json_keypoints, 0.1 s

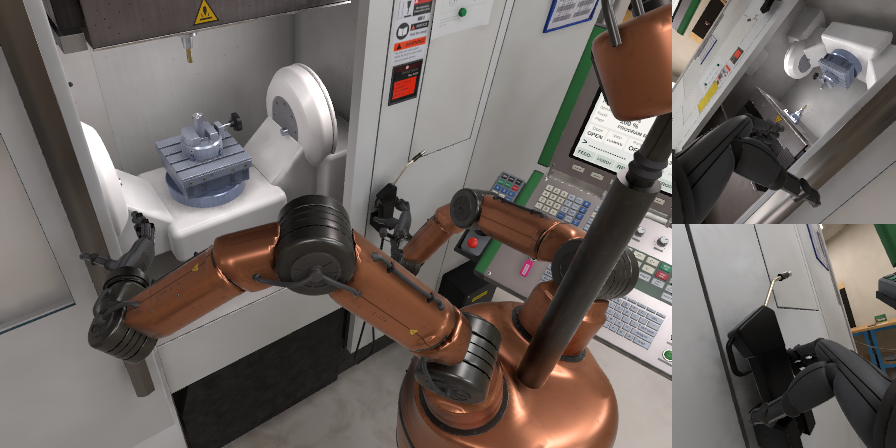R 659 -241 1043, 98 0 -20, 8 -92 39, 80, tips 13 -6 104, 18 85 105, 3 87 105, -10 87 102. L 488 542 1444, 95 30 -5, -30 95 0, 81, tips 12 10 103, 18 -89 104, 4 -90 105, -11 -90 102. Camera -221 616 2067, 59 -45 -67, -56 -82 5
{"right": {"points": [541.1, -241.6, 1067.0, 654.5, -195.4, 1023.4, 662.9, -286.8, 1062.2], "thumb": [12.8, -6.2, 103.9], "index": [17.5, 85.4, 105.5], "middle": [3.5, 86.8, 105.1], "ring": [-10.0, 86.9, 102.1]}, "left": {"points": [374.1, 505.4, 1449.8, 473.1, 589.7, 1443.9, 503.6, 493.8, 1444.0], "thumb": [12.2, 10.0, 103.4], "index": [18.0, -88.8, 104.4], "middle": [3.5, -89.5, 105.2], "ring": [-10.8, -89.6, 102.3]}}

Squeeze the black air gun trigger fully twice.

{"right": {"points": [540.1, -239.4, 1064.6, 654.4, -203.7, 1025.4, 660.9, -273.6, 1055.0], "thumb": [12.8, 8.7, 104.3], "index": [17.6, 81.3, 104.9], "middle": [3.5, 74.1, 105.1], "ring": [-10.0, 79.5, 102.0]}, "left": {"points": [374.1, 505.6, 1449.6, 473.2, 589.7, 1443.8, 503.6, 493.8, 1443.8], "thumb": [12.3, 10.2, 103.4], "index": [18.1, -89.0, 104.4], "middle": [3.8, -89.7, 105.0], "ring": [-10.8, -89.8, 102.3]}}
